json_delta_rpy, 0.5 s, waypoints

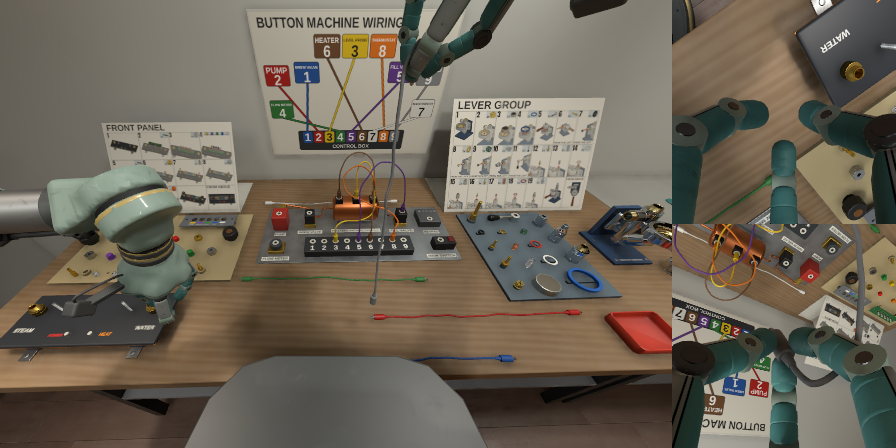R 432 -94 502, 43 27 -86, -16 96 23, 11, tips 0 -14 147, 11 6 148, -11 6 147. L 330 308 149, 0 29 -96, 0 96 29, 25, tips 0 20 147, 17 -10 147, -18 -10 147. Base. Head 0 42. Camera 108 1 548, 74 0 -68, 0 -100 0

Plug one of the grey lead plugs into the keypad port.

{"right": {"position": {"x": -0.3, "y": 0.4, "z": 0.0}, "grip": 0.00, "thumb": {"thumb_x": 0.0, "thumb_y": 1.5, "thumb_z": -0.6}, "index": {"index_x": -3.3, "index_y": -1.5, "index_z": -2.5}, "middle": {"middle_x": 3.4, "middle_y": -2.1, "middle_z": -1.8}}, "left": {"position": {"x": 0.1, "y": 0.0, "z": -0.1}, "thumb": {"thumb_x": 0.0, "thumb_y": -0.1, "thumb_z": 0.0}, "index": {"index_x": 0.5, "index_y": -0.4, "index_z": 0.0}, "middle": {"middle_x": 0.0, "middle_y": -0.1, "middle_z": 0.0}}}
